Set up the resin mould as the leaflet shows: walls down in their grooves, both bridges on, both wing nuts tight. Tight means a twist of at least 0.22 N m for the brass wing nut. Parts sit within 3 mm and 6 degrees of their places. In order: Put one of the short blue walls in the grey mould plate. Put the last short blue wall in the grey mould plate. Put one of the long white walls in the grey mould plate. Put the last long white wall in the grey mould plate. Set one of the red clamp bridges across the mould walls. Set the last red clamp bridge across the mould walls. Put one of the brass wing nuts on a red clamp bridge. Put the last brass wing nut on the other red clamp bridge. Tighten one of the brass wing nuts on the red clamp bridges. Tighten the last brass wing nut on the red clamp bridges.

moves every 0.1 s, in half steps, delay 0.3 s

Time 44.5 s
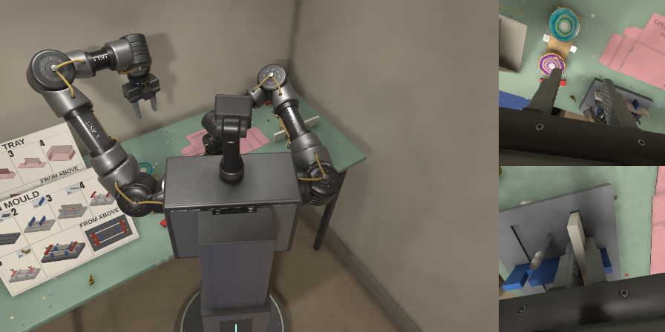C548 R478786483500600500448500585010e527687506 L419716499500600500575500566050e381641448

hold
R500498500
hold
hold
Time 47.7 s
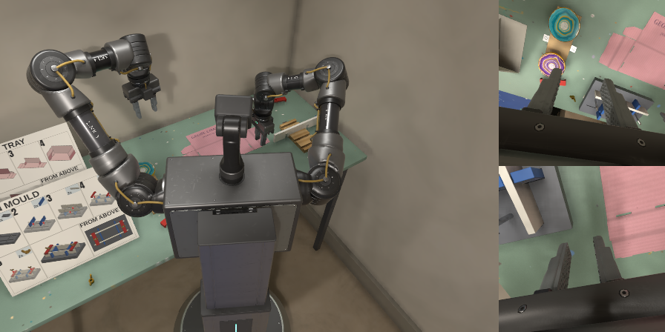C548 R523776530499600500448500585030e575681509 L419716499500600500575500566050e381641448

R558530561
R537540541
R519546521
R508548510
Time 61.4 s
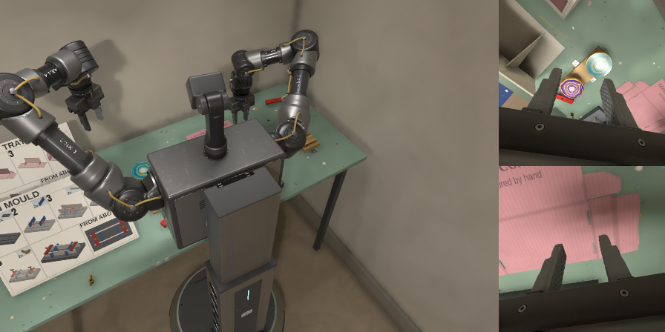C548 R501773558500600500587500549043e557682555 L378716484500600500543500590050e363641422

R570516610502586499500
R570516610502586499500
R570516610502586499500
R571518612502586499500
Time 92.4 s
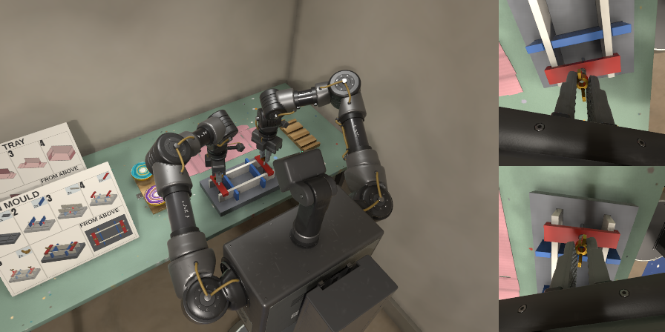C548 R524772499500600500578500438014e582681493 L480772473501600500512500401014e452685421

R500512500 L499510498
R500510500 L499510498
R500510500 L500512500
R500510500 L500512500
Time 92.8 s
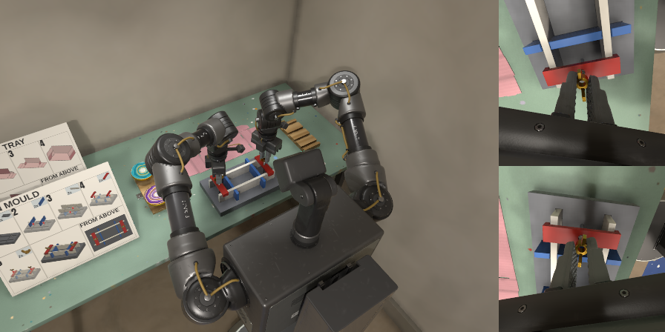C548 R524773499500600500578501438014e582682493 L481773473501600500511500401014e451686421

R500512500 L500512500
R500510500 L499510498
R499506498 L499506498
hold
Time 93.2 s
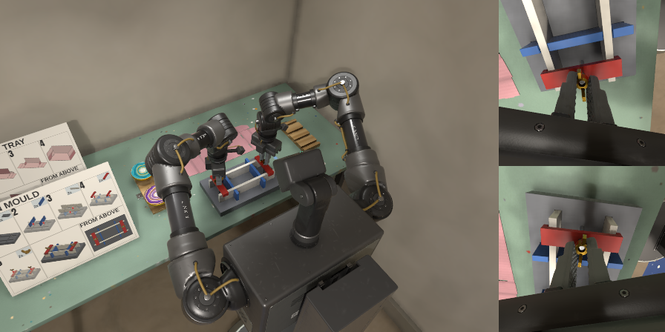C548 R524775499500600500578500438014e581684494 L480775473501600500512500401014e451687421

L500498500
hold
hold
hold
hold
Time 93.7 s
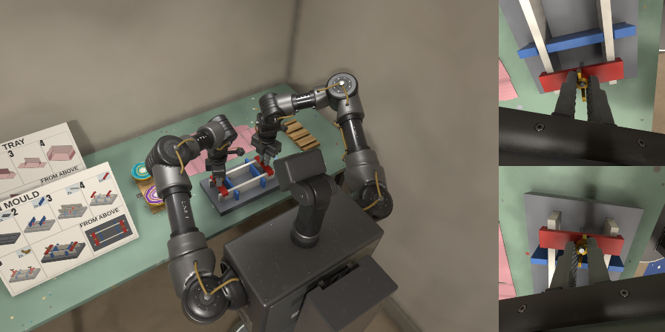C548 R524777499500600500578500438014e581685494 L481777473501600500511500401014e451688421

hold
R500500500500500500526 L500498500500500500526
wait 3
L499500498
hold
R497496499 L501498497
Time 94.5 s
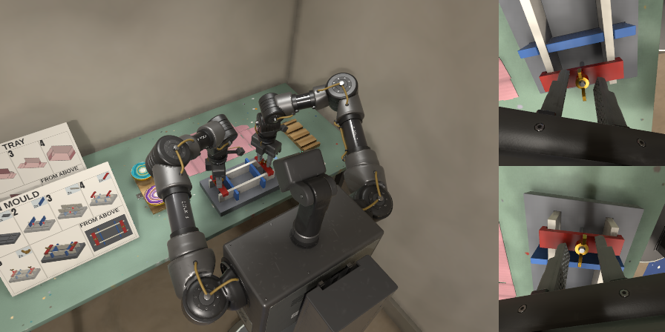C548 R524777499500600500578500438040e581685494 L480777473501600500511500401039e451688421

R494492500 L502494495
R488488502 L505490490
R486488503 L504488488
R481490496 L512490487
R475494486 L526494490
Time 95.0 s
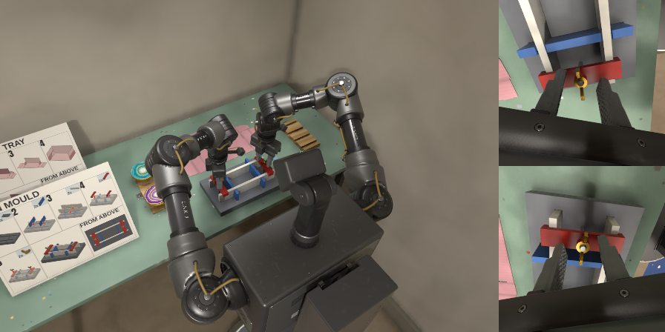C548 R523776499500600500578500438040e581684494 L481776472501600500512500401040e451688421

R468498484 L535498486
R464500496 L530500478501500502500
R469500514 L511502468
R478500528 L494500462
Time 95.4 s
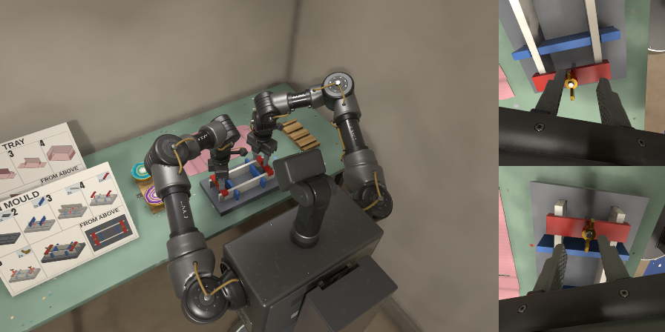C548 R519774498500600500578500438040e577684493 L484774470501600500512500401040e450686421

R493500537 L478500465
R509500541 L462500474497500499500
R523500538 L455502487
R536500531 L452502503
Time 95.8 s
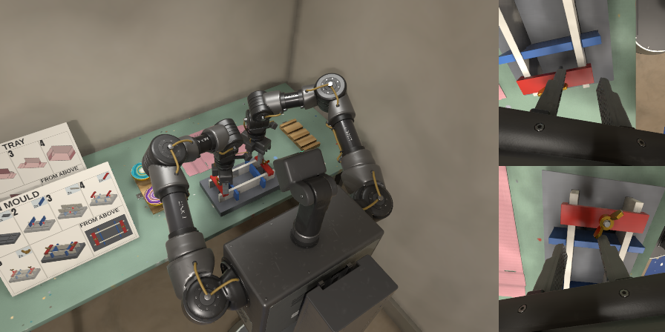C548 R514775501500600500578500438040e571684492 L486774464500600501511501401040e449686420

R539500519 L460502518
R541500501 L472500528
R532500483 L491500533
R523500470e521488498 L507500536
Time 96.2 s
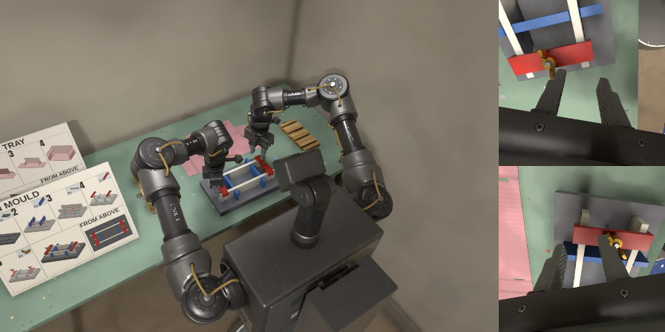C548 R518775508500600500578500438040e574685493 L478775462500600500512500401040e442686417

R508502460499498498500e506490498 L523500532
R492502456 L538500522
R475500458 L544500509
R464500467 L548500497
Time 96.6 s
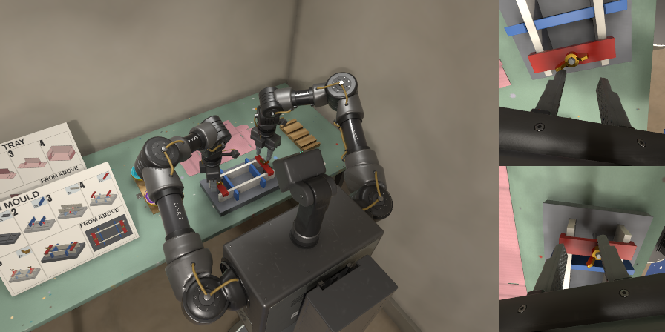C548 R524775505500600501578501438039e581684494 L476775469500600499512499401039e444687418

R459498483 L540498482
R462500502 L525498471
R470500518 L508500465
R480500531 L491500465e471490485
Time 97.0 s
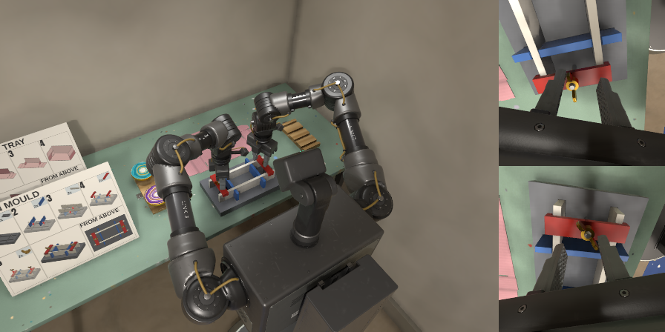C548 R519775498500600500579500438040e577684493 L485775470500600500512500401040e451687421

R493500539 L475500467
R511500541 L461500476
R525500538 L453502490
R537500529 L453502505
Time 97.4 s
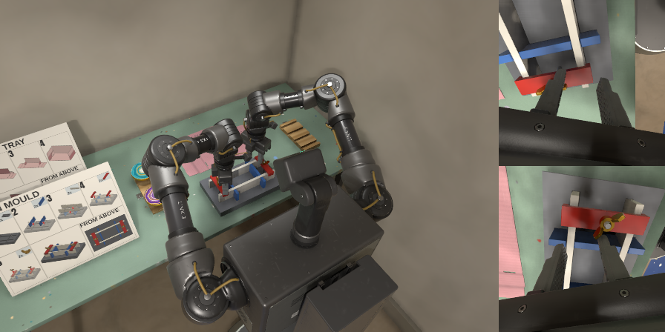C548 R514775502500600500579499438040e571684492 L486775464500600500511500401040e448687420

R540500515 L462500519
R540500498 L475500529
R531500482 L494500534
R520500469e519490499 L511500534
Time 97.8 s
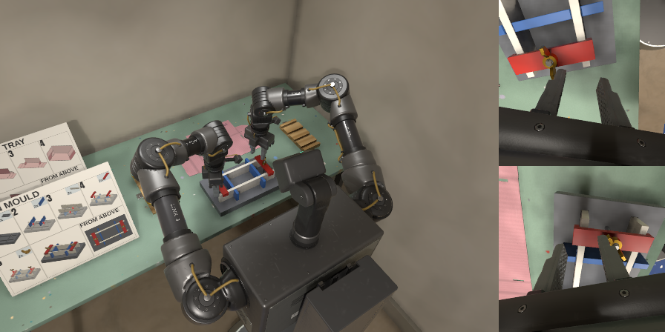C548 R519775508500600500578500438040e574685493 L477775463500600500511500401040e442686417

R506502459 L527500531
R488502457 L539500519
R474500459 L546500508
R463500469 L547500493
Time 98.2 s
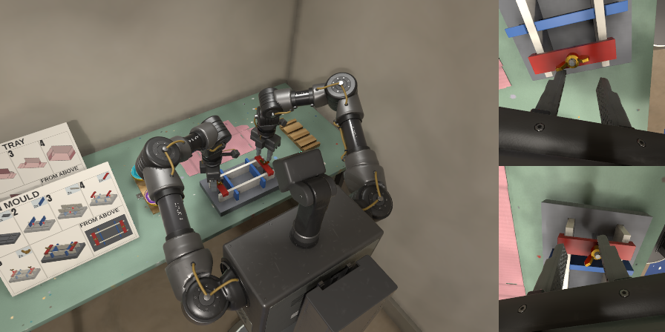C548 R524775504500600500579500438040e580684494 L477775469500600499512499401039e445687419

R458498486 L537500479
R461500504 L523500470
R471500520 L506500466
R482500532 L488500464e471486485
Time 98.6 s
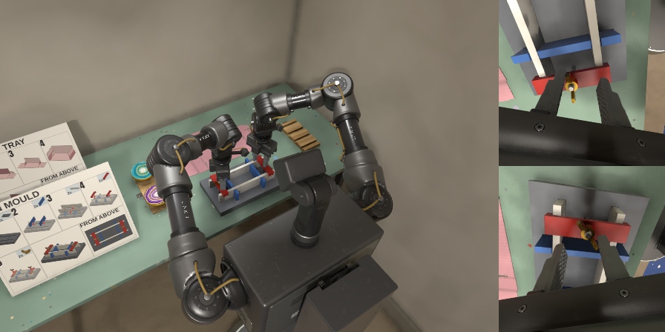C548 R519775498500600500579500438040e577684493 L485775470500600500512500401040e451688421

R498500539 L471500468e467478481
R514500542 L458500480e469476480
R529500536 L452500493e472486483
R539500528 L452500508
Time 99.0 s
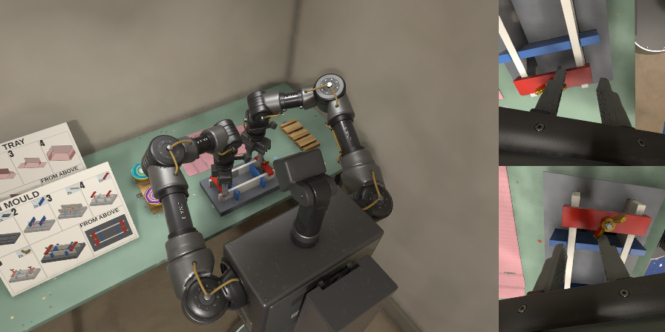C548 R514775502500600500579500438040e571685492 L486775464500600500511500401040e448687420

R541500512 L463500521
R538500494 L480500531
R528500479 L498500535
R517500466 L514500535
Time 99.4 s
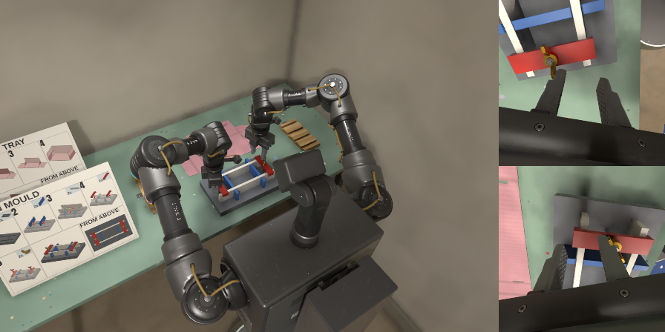C548 R519775508500600500578500438040e574685493 L477775463500600500511500401040e443684417

R503502458 L530500529
R485502456e486494497 L541500518
R470500460e470494494 L546500504
R459500471e461496493 L545500489
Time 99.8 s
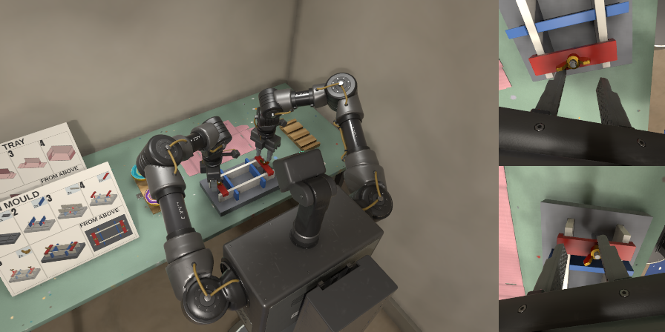C548 R524775504500600501579501438039e580685494 L477775469500600499512499401039e446685419

R459500488 L536500476
R464500507 L518500469
R473500523 L502500465
R486500535 L485500465
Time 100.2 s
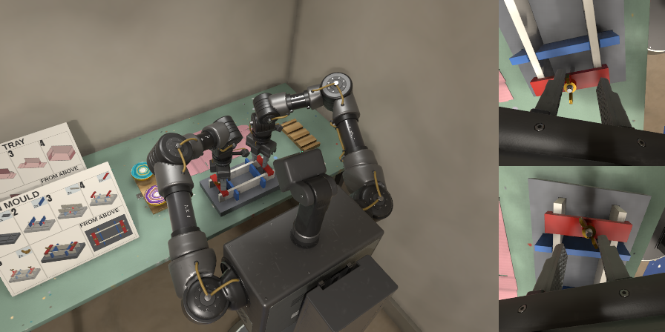C548 R518776498500600500579500438040e576684493 L485775470500600500512500401040e452686421

R502498540 L470500471
R518498540 L457500482
R531500535 L453500494
R540500526 L452500510
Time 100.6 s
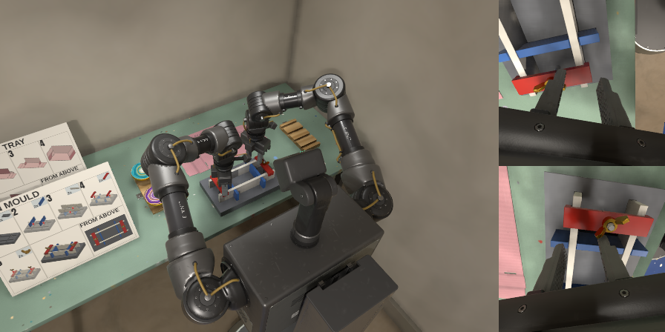C548 R514776502500600500579500438040e571685492 L485776463500600500511500401040e448685420

R541502508 L466502524
R537500490 L482502532
R527500475 L500500534
R514500465 L517500534
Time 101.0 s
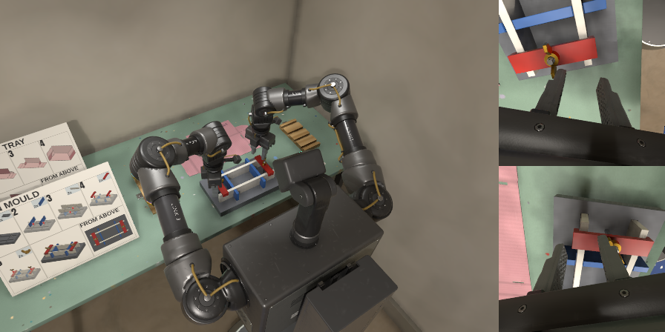C548 R520776508500600500579500438040e575685493 L476776463500600500512500401040e442685417

R500502460 L533500526e542498516
R481502460 L541500512
R481500467e479494495 L533500507
R499500481 L509498512
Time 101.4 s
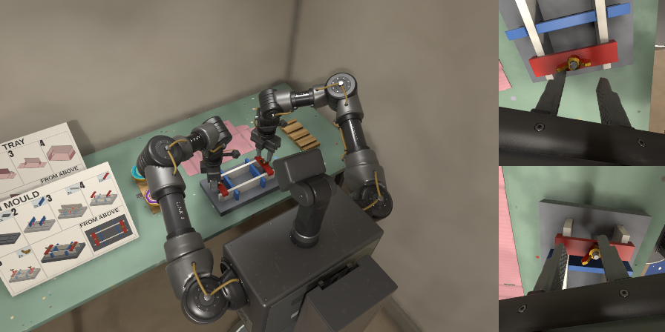C548 R524776504500600501579501438039e581685494 L477776470500600499512499401040e446686419

R518502495498500501490 L488502513500500500490
R518512502 L488512509
R507516502 L497516503
hold
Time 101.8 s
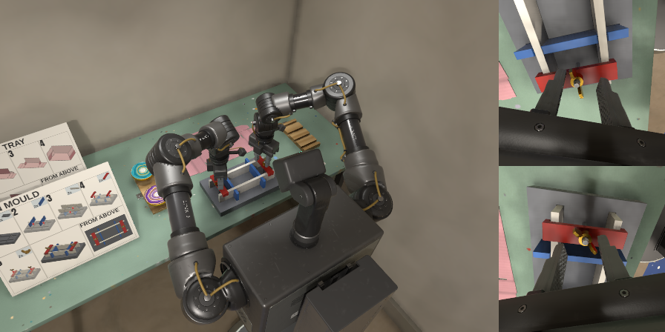C548 R523776499500600500579500438040e579684494 L481776472500600500512500401040e452686421

R497502499
L499500498
hold
hold
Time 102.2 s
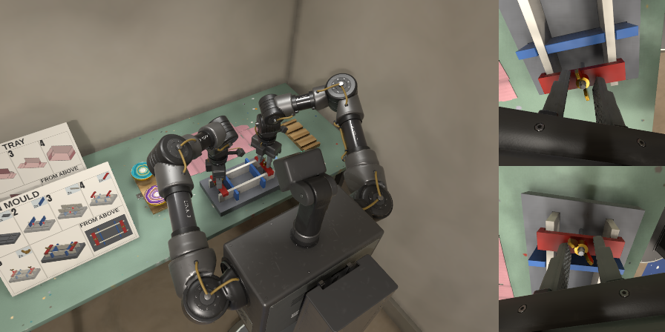C548 R524778499500600500579500438030e581685494 L480778473500600499512499401030e452687422

hold
hold
hold
L499500498502500499470
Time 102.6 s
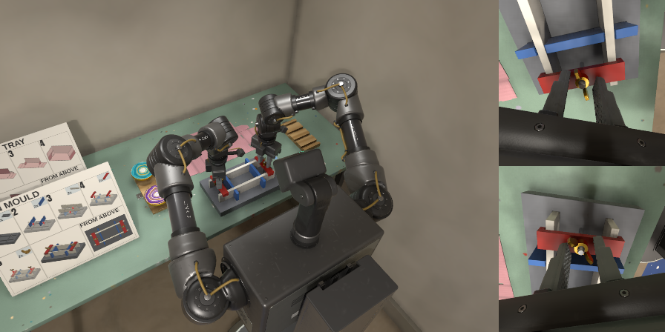C548 R524778499500600500579500438030e581685494 L480778473500600499512499401030e452688422

R500500500 L500500500
L500500500
hold
hold
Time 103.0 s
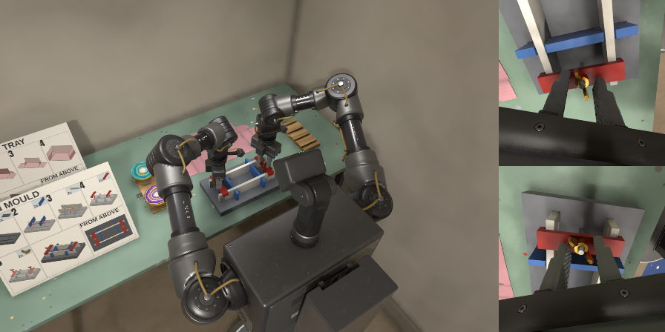C548 R524778499500600500579500438030e581685494 L480778473500600500512500401026e452688421

hold
L500500500498512501500
L500500500498538501500
L500500500500562500500
L500500500500572500500
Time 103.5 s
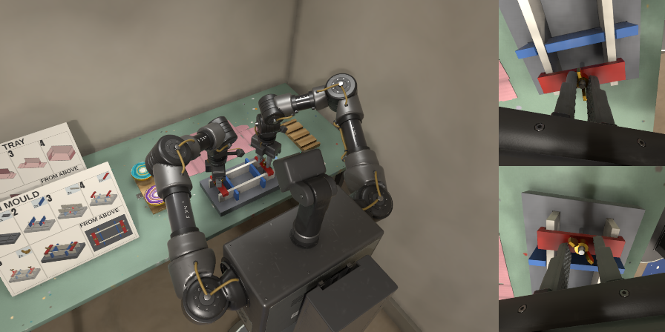C548 R524778499500600500579500438030e581685494 L480778473500600500512500401014e451688421

L500500500500572500500
L499500498500572500500
L499500498500564500500
L499500498500548500500
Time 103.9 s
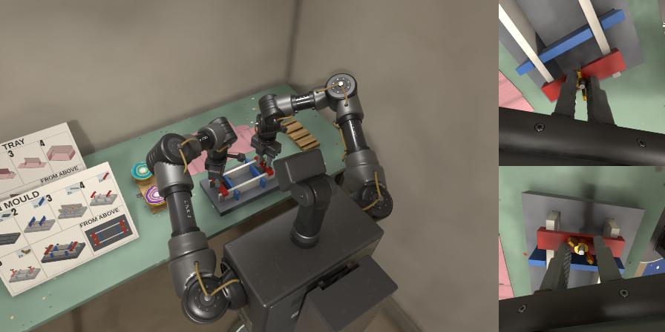C548 R524778499500600500579500438030e581685494 L480778473500600500477500403014e452686421

L499500498500534500500
L499500498500528500500e510486498
L499500498500498500500e500500500
hold
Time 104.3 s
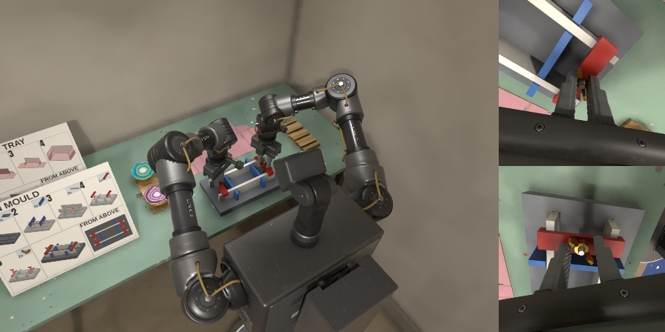C548 R524778499500600500579500438030e581686494 L480778473500600500439500420014e454683421

hold
L499500498500496500500
hold
hold
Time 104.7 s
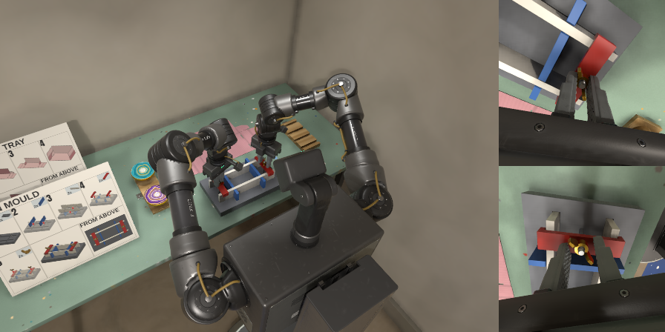C548 R524778499500600500579500438030e581686494 L480778473500600500435500424014e454683421

hold
R500498500500500500470
hold
hold
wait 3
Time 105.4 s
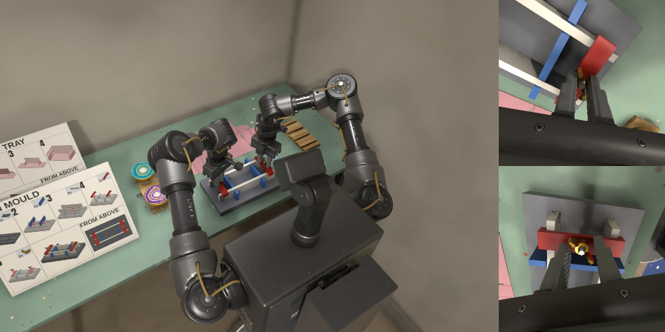C548 R524778499500600500579500438024e581685494 L480778473500600500436500423014e454683421

R499500498500504500500
R499500498500540500500
R499500498500582500500
R499500498500610500500
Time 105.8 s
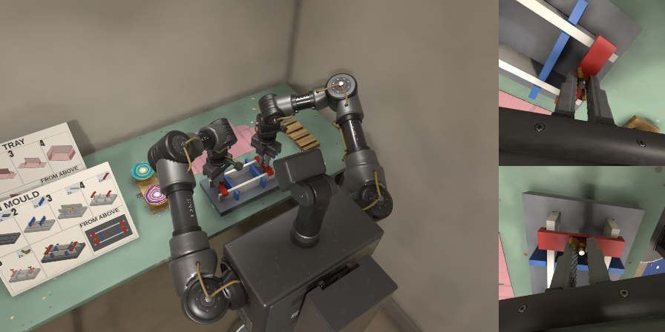C548 R524778499500600500579500438014e581685494 L480778473500600500436500423014e454683421

R499500498500614500500e501504502
R499500498500602500500e497490497
R499500498500584500500
R499498498500576500500
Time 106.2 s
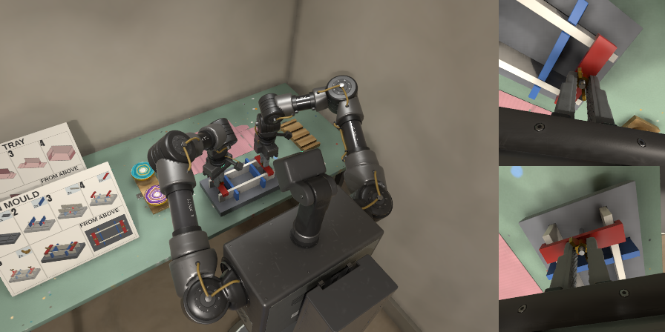C548 R524778499500600500534500406014e581688495 L480778473500600500437500423014e454683421

R499498498499574498500
R499498498499574498500e498504501
R499498498500572500500e499488496
R499498498500556500500
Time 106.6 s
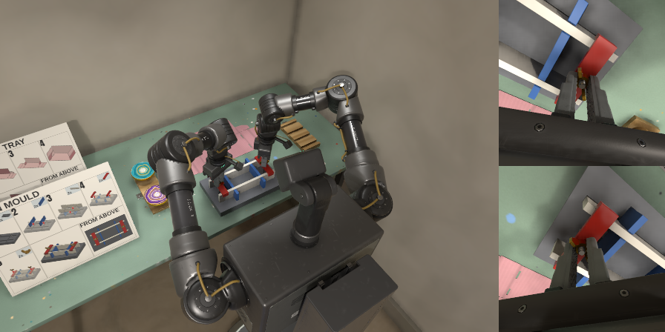C548 R524778499500600500476500403014e581688495 L480778473500600500437500423014e454683421

R499498498500540500500
R499498496500528500500
R499498496500526500500e500498500
R499498498500498500500
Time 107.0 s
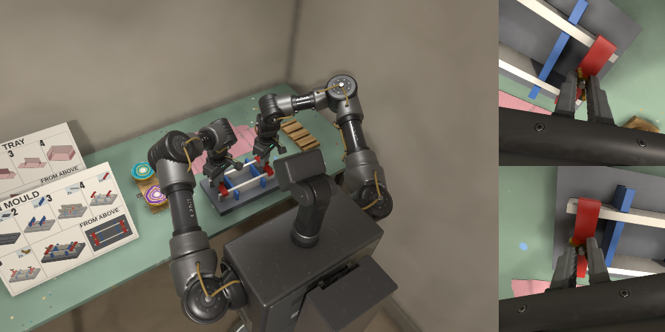C548 R524778499500600500438500421014e581687495 L480778473500600500437500423014e454683421

hold
hold
hold
hold
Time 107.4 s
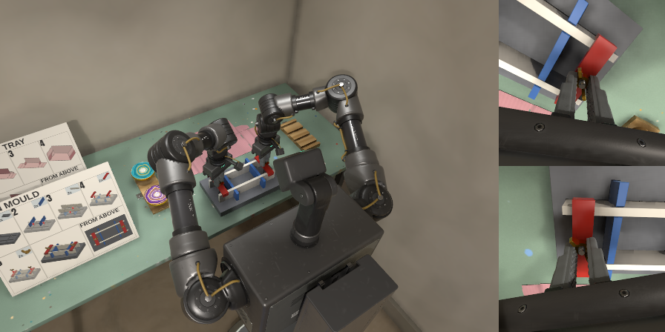C548 R524778499500600500432500426014e581687495 L480778473500600500437500423014e454683421

R499498498500498500526 L499500498500500500526
hold
hold
hold
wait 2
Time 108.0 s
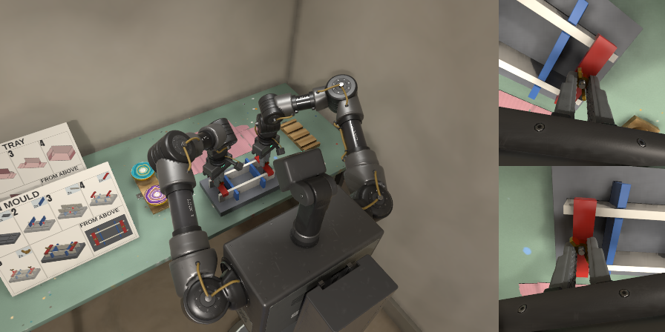C548 R524778499500600500433500425022e581687495 L480778473500600500437500423018e454683421

R500498500 L500496500
R500480500 L500478500
R500458500500500500520 L500458500500500500520
R501442497e507454485 L501442497
R506434493e509442479 L501434491
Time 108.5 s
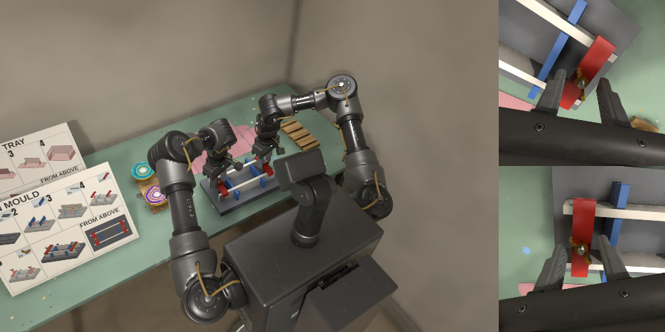C548 R524778499500600500434500425040e581687495 L480778473500600500437500423040e454683421

R516428479e519442478 L501428474
R526424462e535446478 L499424453
R533424451e540434470 L501424440
R535426450e541434467 L500426438
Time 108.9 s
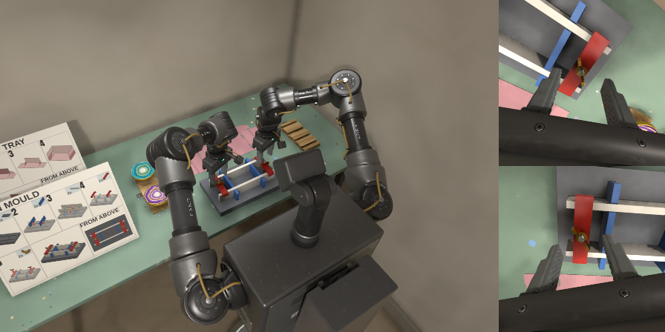C548 R524768499500600500434500425058e582679492 L480768472500600500437500423058e455676418

R529442459e533452475 L500442451
R520464473e522474485 L501462468
R510484488e512488491 L499482485
hold
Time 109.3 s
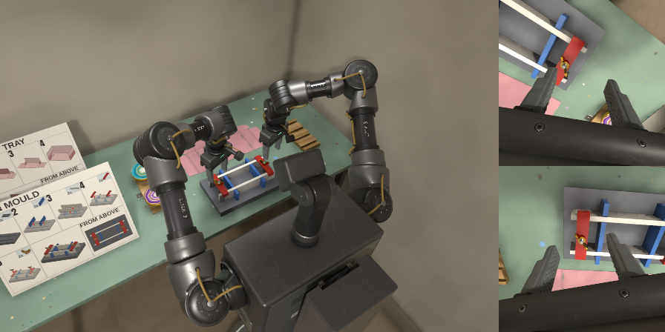C548 R530753491499600501434500425060e590667487 L480753462500600501437501423060e449664410

R500500500
hold
hold
hold
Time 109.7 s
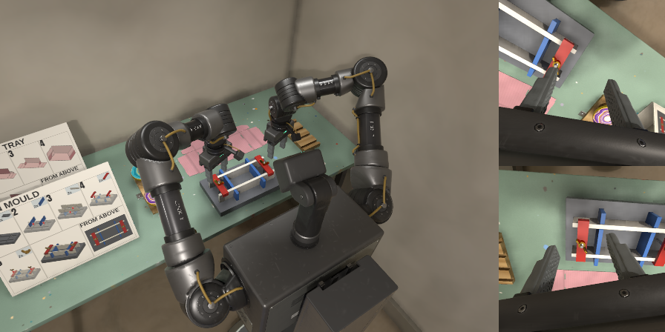C548 R533748487500600500434500425060e593663485 L480748458500600500437500423060e447661406

hold
hold
hold
hold
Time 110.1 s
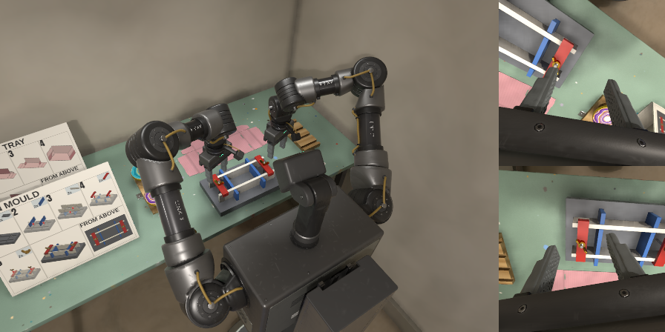C548 R533748487500600500434500425060e593663484 L480748458500600500437500423060e447661406

hold
hold
hold
hold
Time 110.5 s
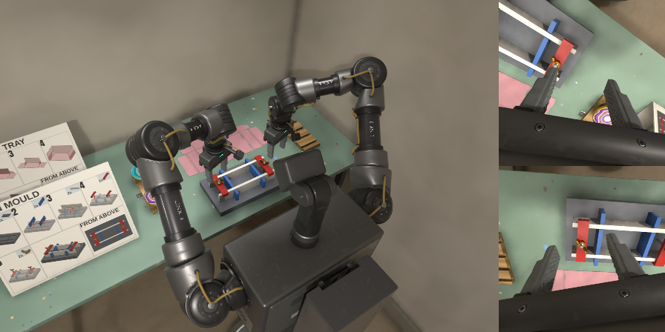C548 R533748487500600500434500425060e593663484 L480748458500600500437500423060e447661406

hold
hold
hold
hold
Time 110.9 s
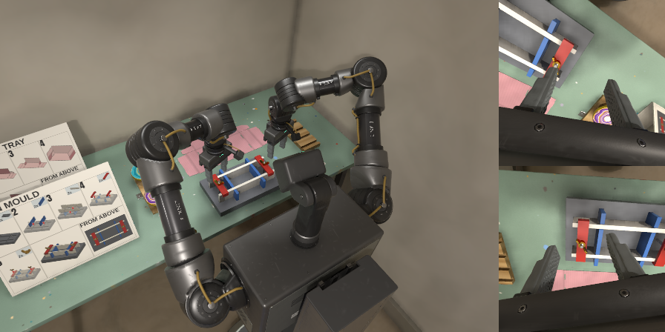C548 R533748487500600500434500425060e593663485 L480748458500600500437500423060e447661406

done
